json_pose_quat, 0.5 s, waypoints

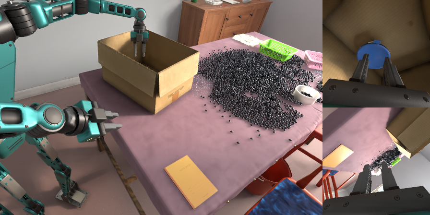R 488 58 267, 31 74 -60, -62 64 46, 26. L 317 662 177, 9 -22 -97, 93 37 1, 34. Camera 713 -288 688, -18 73 -66, 95 30 8
{"right": {"position": [0.488, 0.058, 0.267], "rotation": [0.280, -0.246, 0.860, 0.347], "gripper": 0.026}, "left": {"position": [0.317, 0.662, 0.177], "rotation": [0.102, 0.559, 0.820, -0.066], "gripper": 0.034}}

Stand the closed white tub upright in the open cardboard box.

{"left": {"position": [0.317, 0.661, 0.287], "rotation": [0.102, 0.559, 0.820, -0.070]}}
